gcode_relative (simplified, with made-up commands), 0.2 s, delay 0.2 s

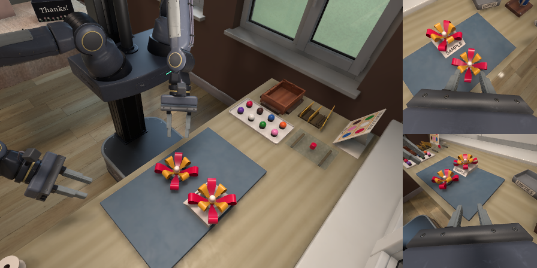R 457 -474 128, 58 58 -57, 70 -71 -1, 35. L 493 -168 151, 42 -43 -80, -71 -71 0, 45. Base. Camera 890 -520 738, -44 51 -74, 71 70 7

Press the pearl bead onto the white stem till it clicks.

M2
